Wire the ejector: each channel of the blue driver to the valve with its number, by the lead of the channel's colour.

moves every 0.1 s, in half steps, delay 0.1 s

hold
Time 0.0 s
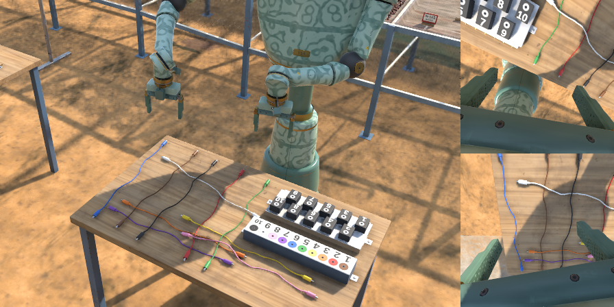C538 R444771654500600500596501472110e450689720 L542770627499600500404499527110e608716657

Le504498492
Le509494477
Le514490470
hold
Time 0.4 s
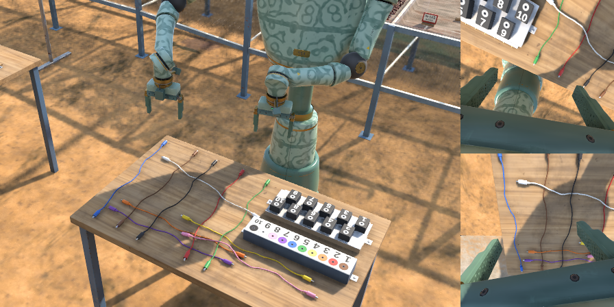C538 R444771654500600500596500472110e450689720 L542770627499600500404499527110e609716655

R501498502
hold
L501498502
hold
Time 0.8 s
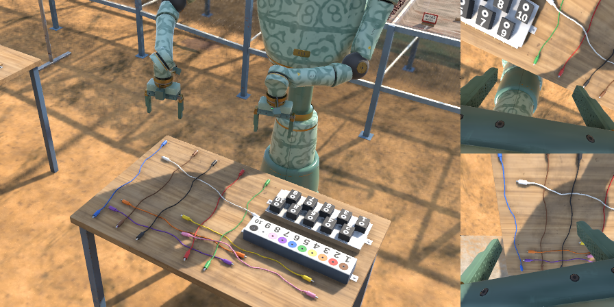C538 R444771654499600500596501472110e450689720 L542770627499600500404499527110e610715653

hold
B500498497
B501492490
B502484481
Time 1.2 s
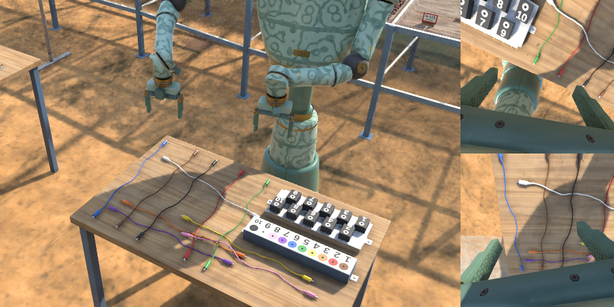C538 R444771655499600500596501472110e450689721 L541770628499600500404499528110e610715653

B503476472
B503469464
B504463458
B504459453
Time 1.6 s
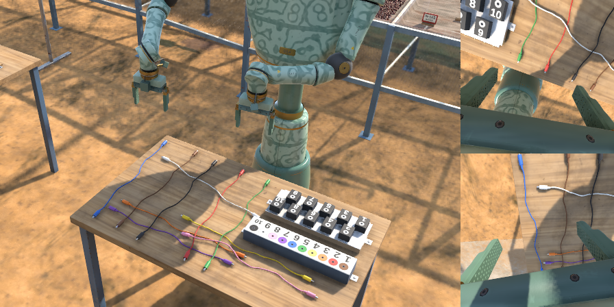C538 R427771669499600500593501463110e441689733 L522770634499600501407499537110e595715652

B504456450
B504455448
B504456448
B503458451
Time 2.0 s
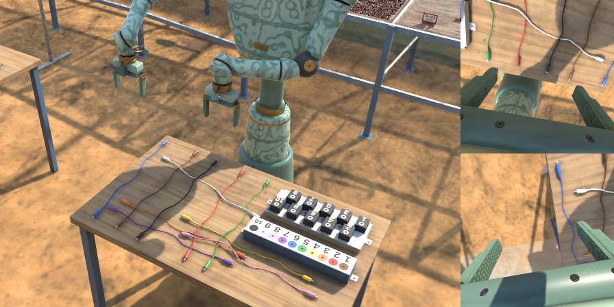C538 R404771697500600500586501449110e428689757 L492770647499600501414499551110e568715654

B503461455
B503466461
B503473468
B502480476
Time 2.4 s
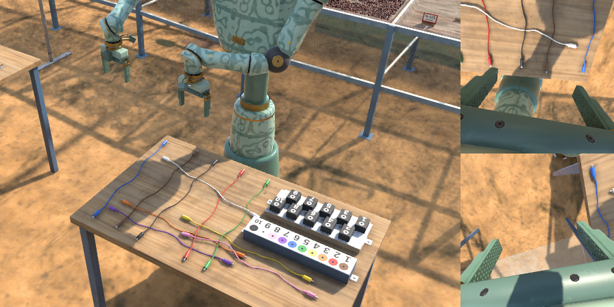C538 R388772724500600500579500438110e420689781 L469770663500600500421500562110e544715659

B502488486
B501495495
hold
hold
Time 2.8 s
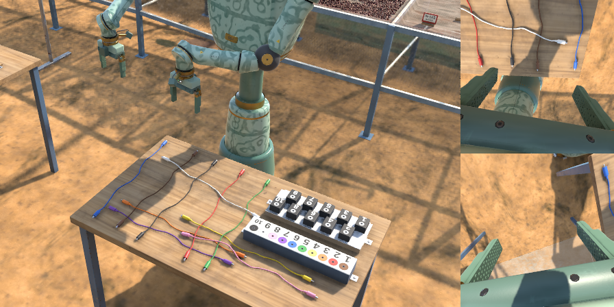C538 R384771731500600500576500435110e417689789 L463770667500600500424500565110e535715662

hold
R498500501
hold
hold
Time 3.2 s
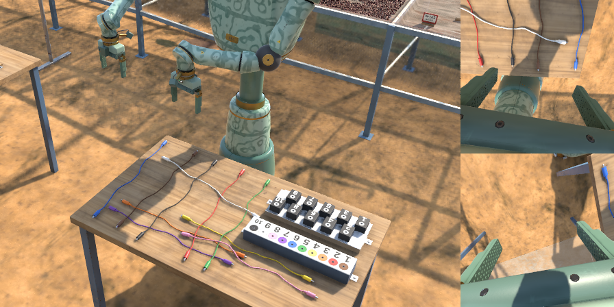C538 R385771731500600500576501435110e417689789 L463770667500600501424499564110e536715662

hold
hold
R499500498
R492502496498500504500
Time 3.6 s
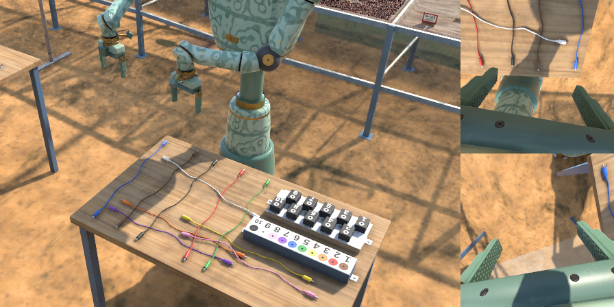C538 R385771731500600500576501435110e417689789 L463770667499600501424499564110e536715662

R484504493499498508500
R478504487497496513500
R472504482496496517500
R465504477497494521500
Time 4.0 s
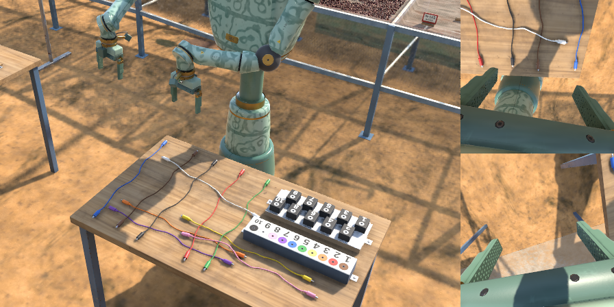C538 R381772729492600499577505437110e417690788 L463770667500600501424499564110e536715662

R457504471495492525500e499508483
R450502466495490528500e497506481
R445496460493488532500e499510477
R443492451493486535500e501512476
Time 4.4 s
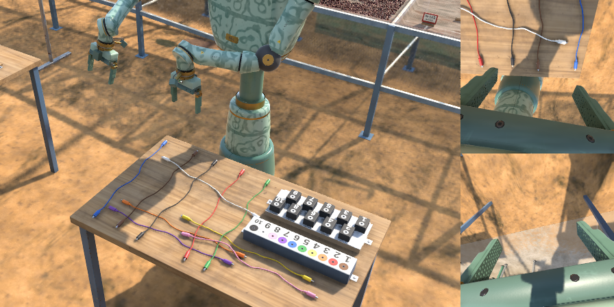C538 R370773722474596495579518442110e417692784 L463770667500600501424499564110e536715662

R444486443491482539500e502514472
R443480435493476542500e503514469
R446470426492472543500e502514465
R452464415492468546500e502514465
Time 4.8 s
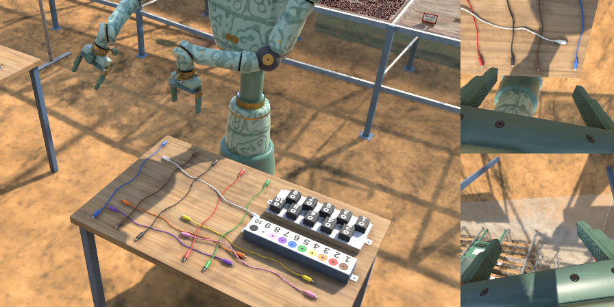C538 R358770709449585484579539453110e418695778 L463770667499600501424499564110e536715662

R460456406493464548500e503512461
R471452397493460548500e504512458
R484446388496454548500e504510455
R500444382499450548500e503508453
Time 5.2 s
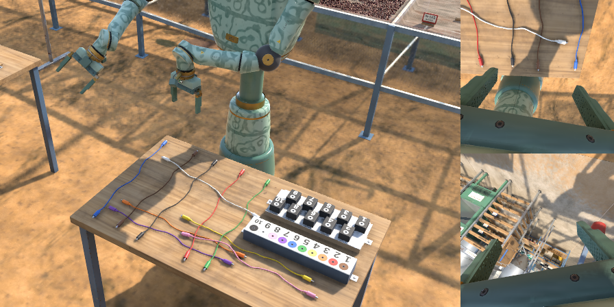C538 R349761688431562463572563472110e418698769 L463770667500600501424499564110e536715662

R517442377500448550500e504506452
R534444375504444549500
R551450377509440548500
R565458381511440548500
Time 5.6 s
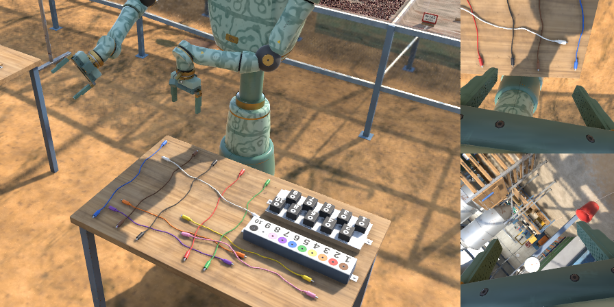C538 R354749661433539436550586500110e418699758 L463770667500600501424499564110e536715662

R577468386517438548500
R585478395520438546500e508494447
R588490406523440546500e508490447
R588502421527444545500
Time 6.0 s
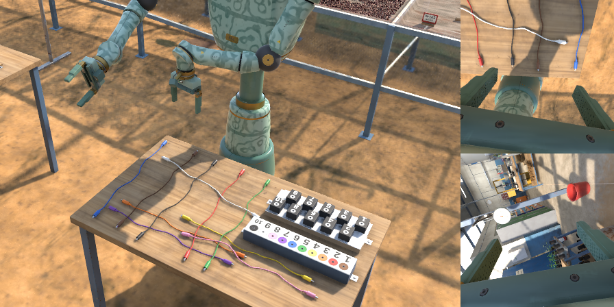C538 R370743637457529415511596528110e420698746 L463770667500600501424499564110e536715662

R584512435530446545500
R576518447533448546500e513490453
R565524459536454543500e511486454
R551526470535458541500e508484457
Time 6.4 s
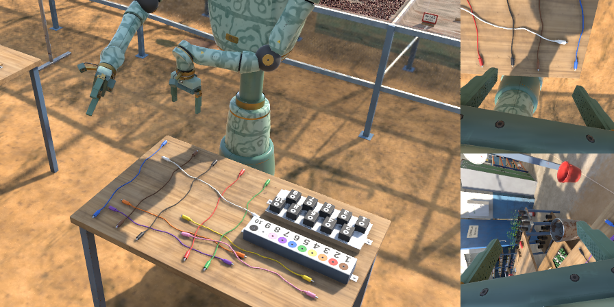C538 R387746623481540411464582545110e422696735 L463770667500600501424499564110e536715662

R539528481535462541500e511484460
R527526488536468540500e510484463
R516524494535474539500e510484465
R506518498531478537500e510484468
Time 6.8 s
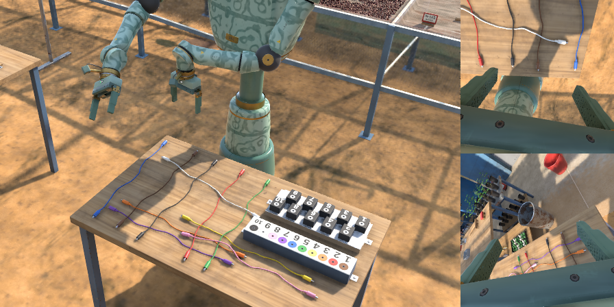C538 R395753619488559420431553549110e425693726 L463770667500600501424499564110e536715662

R497514500530480535500e511484470
R493508501527484532500e510486471
R490506503524488529500e508488478
R487500503521490525500e507488481
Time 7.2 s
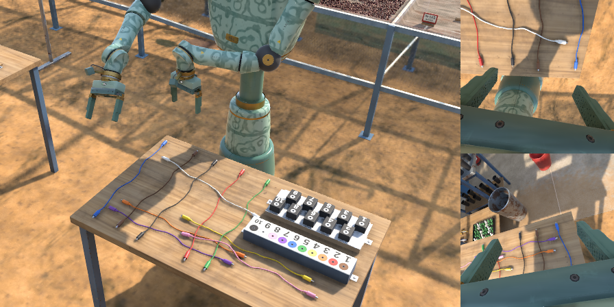C538 R394755618482572433414522546110e427690719 L463770667500600501424499564110e536715662

R488498505517492520500e507490484
R490496503514494517500e507492486
R490498503510496512500
R494498502505498509500
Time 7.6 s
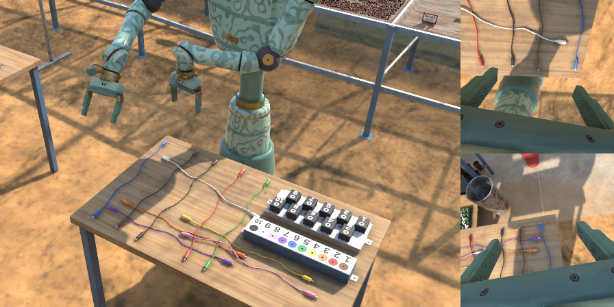C538 R391755619475576441410503543110e428687716 L463770667500600501424499564110e536715662

hold
R500498500501500502500
hold
hold
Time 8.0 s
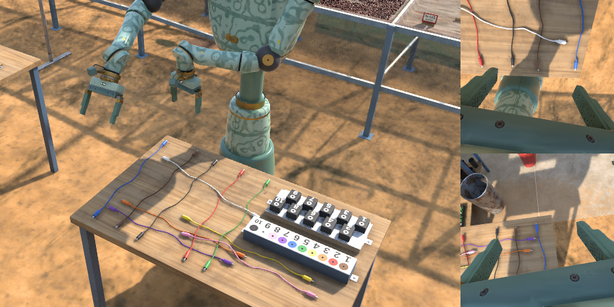C538 R391755619473577442409500542110e428687715 L463770667500600501424499564110e536715662

hold
L500498503
L493496516506500500500e495496497
L485492541515500503500e487488487
L478484568524498504500e480480480
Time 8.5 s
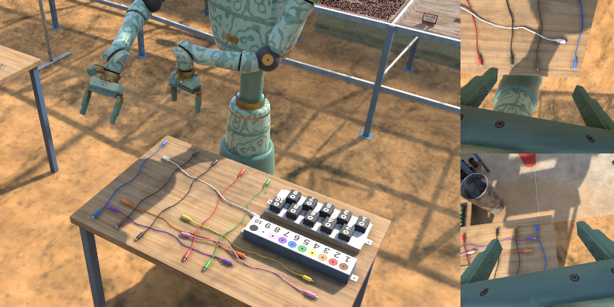C538 R391755619473577442409500542110e428687715 L462770668499600502424498564110e535715662

L478478589533496501500e473474473
L485472604540492495500e467468470
L498468606544488487500e462460467
L511466598542484478500e463454466
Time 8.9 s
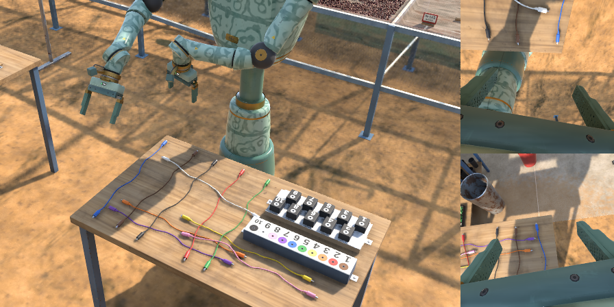C538 R391755619473577442409500542110e429687715 L458766687499597525421484560110e529709657

L520466583538478471500e465452467
L523470564534472466500e469454469
L522472545527472467500e474458472
L515478527520474471500e479464478
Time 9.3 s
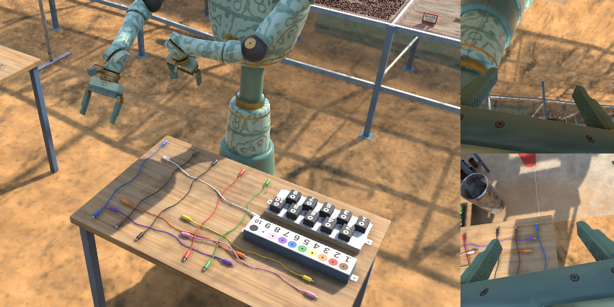C538 R391755619473577442409500542110e429687715 L462759705511585551410487542110e521699650

L510484515514478476500e484472484
L506490508508486485500e491482489
hold
hold
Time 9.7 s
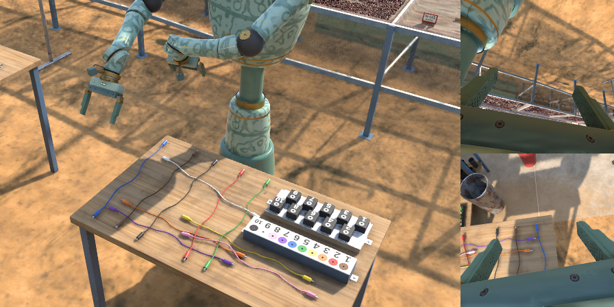C538 R391755619473577442409500542110e429687715 L464755709516577562404499526110e518693646

hold
L500498500
hold
R501498502e494506505 Le500504497
Re489510509 Le500508494
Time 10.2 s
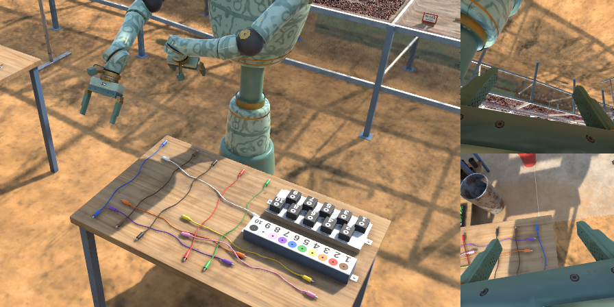C538 R391755619473577442409500542110e429687715 L464755709517577562403500526110e518693646

Re486510509 Le499510493
Re486510509 Le498510491
Re486514509 Le497510490
Re485516510 Le498512488
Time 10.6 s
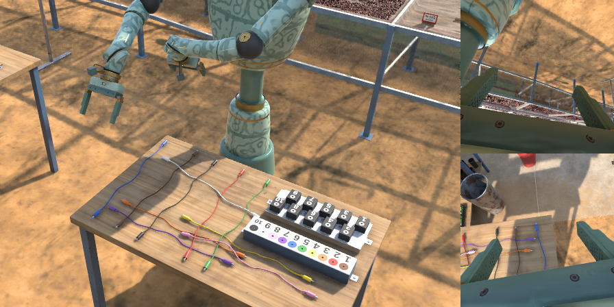C538 R391755619473577442409500542110e426689717 L464755709517577562403500526110e518695645

Re483518511 L501498502e498514488
Re482520510 Le497516487
R500496500e482520510 Le497518487
Re482520510 Le497518487
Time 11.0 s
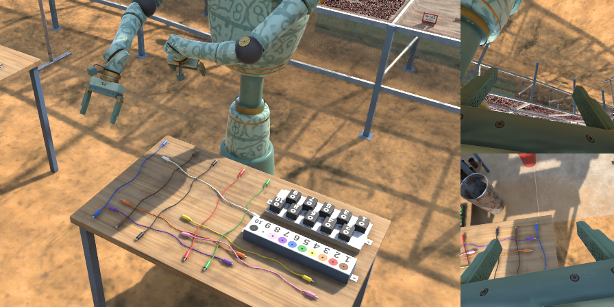C538 R391755619472577442409500543110e423693719 L464755709517577562404500526110e517698642

Re484522508 Le494518487
Re484522508 L500498500e494518487
Re484522508 Le494518487
Re484522506 Le494520487
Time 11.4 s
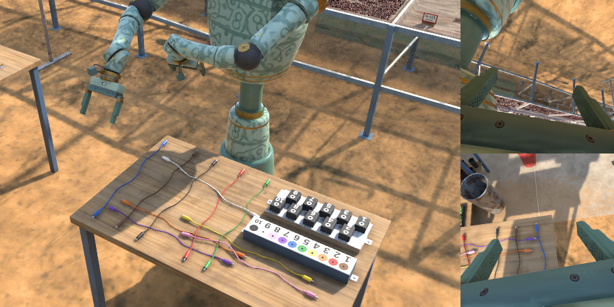C538 R391755619472577442409500543110e419698721 L464755709516577562404500526110e517702639

Re484522506 Le495520488
Re485522504 Le494518490
Re485522504 Le494518490
Re487522503 Le494518490
